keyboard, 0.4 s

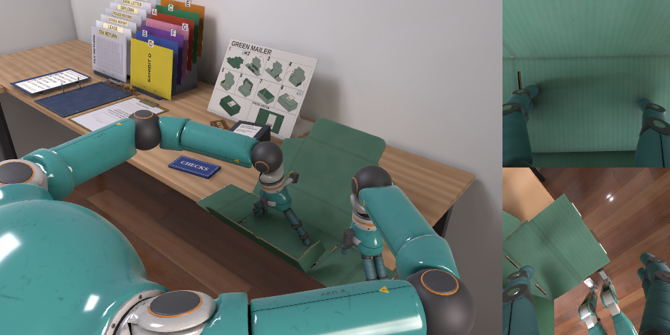R 230 683 700, 4 100 1, 23 0 -97, 126, tips 0 -85 140, 12 83 141, -12 83 142. L 76 715 915, 18 97 18, 67 1 -75, 126, tips 0 84 140, 12 -77 144, -12 -85 140. Base. Camera 1487, 0 51 86, 100 0 0

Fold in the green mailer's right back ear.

R> d73 f1 w31 e6 l2 L> thumb 0 1 0 middle 0 -1 0
